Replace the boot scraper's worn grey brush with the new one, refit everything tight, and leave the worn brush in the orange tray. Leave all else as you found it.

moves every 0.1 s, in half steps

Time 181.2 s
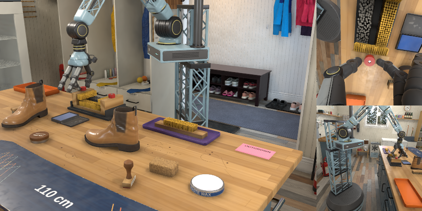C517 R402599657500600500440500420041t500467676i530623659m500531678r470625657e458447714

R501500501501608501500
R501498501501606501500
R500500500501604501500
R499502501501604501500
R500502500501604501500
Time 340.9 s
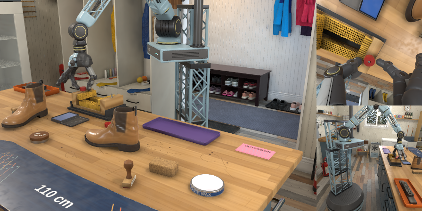C517 R402600658500600501401500517039t500467676i530624657m500530678r470624657e473450700

R501500501499394499500
R499498501499394499500
R499498501499394499500
R500498500499394499500
R500500500499394499500e465496533
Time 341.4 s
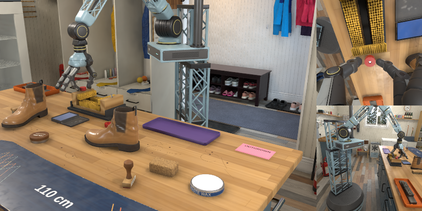C517 R402599658499600500430500428039t500467676i530624657m500530678r470624657e462447710

R499500501499394499500
R500500500499394499500
R500498500499394499500
R499498501499394499500
R499500501499394499500
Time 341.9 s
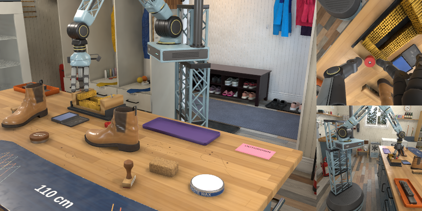C517 R402599658500600500520500402039t500467676i530624657m500530678r470624657e453447719

R500500500499394499500
R500500500499394499500e465506533
R500498500499394499500
R501500501499394499500
R499500501499394499500
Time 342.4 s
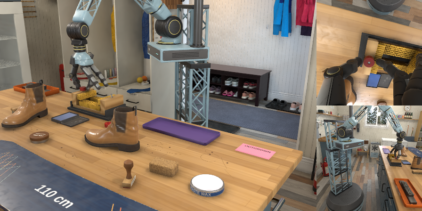C517 R402600658500600500592500461039t500467676i530624657m500530678r470624657e443449728

R499500501500396500500
R500498500500398500500
R500500500499398499500
R499500501499398499500
R499500501499398499500
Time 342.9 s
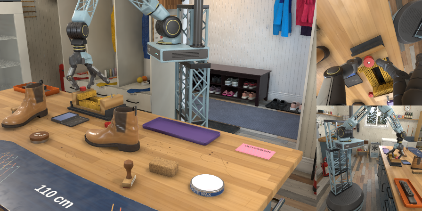C517 R401599658500600501590500543039t500467676i530624657m500530678r470624657e433453737

R501498499499398499500e469518531
R500498500497406500500
R500500500499420501500e463526534
R500500500500444500500e459530536
R500500500500474500500
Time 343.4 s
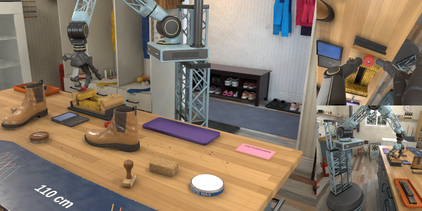C517 R401599658500600500533500594039t500467676i530624657m500530678r470624657e423459746

R500500500
R501500499500500500500
R500500500
R499500501
Rt500503500m500497500
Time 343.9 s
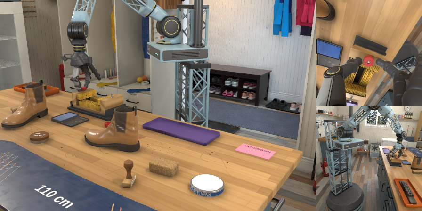C517 R402599658500600501532500595039t500467676i530624657m500530678r470624657e423460747

Rt500505500m500496500
Rm500496500
Rt500505500m500496500
Rt500499500m500496500
Rt500499500m500496500
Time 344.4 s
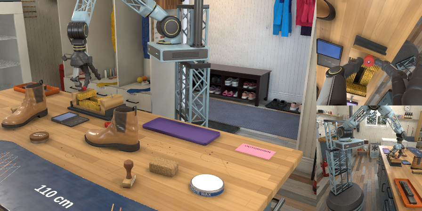C517 R402599658500600500532500595030t500472676i530624657m500525678r470624657e423460747

Rm500496500
Rt500503499m500497499
Rt500509498i500496504m500490497r500496503
Rt500514496i500493506m500482493r500493506
R500500500500514500500t500515495i500493506m500479492r500492506
R501500501500542500500t500515495i500492506r500492506
R501500501500570500500i500492506m500479492r500492506
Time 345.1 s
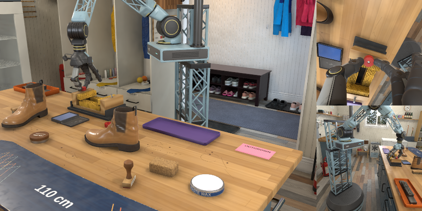C517 R402600658500600500539500592025t500473675i530618663m500522677r470617663e424459745

R501500501500588500500i500492506r500492505
R501500501500598500500i500492505r500492505
R501500501501600501500i500492505r500492505
R501500499501600501500i500492505r500492505
R500500500503602500500i500492504r500492505
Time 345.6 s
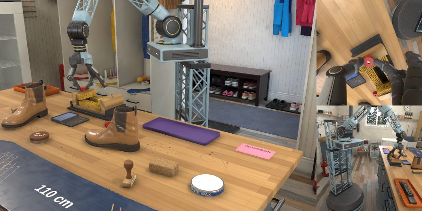C517 R402599658500600500597500525025t500473675i530604672m500522677r470604672e433453738

R500500500500602500500r500493504
R500502500500602500500
R501500501501604501500i500495502r500498501
R500502500503604500500
R500502500503606500500
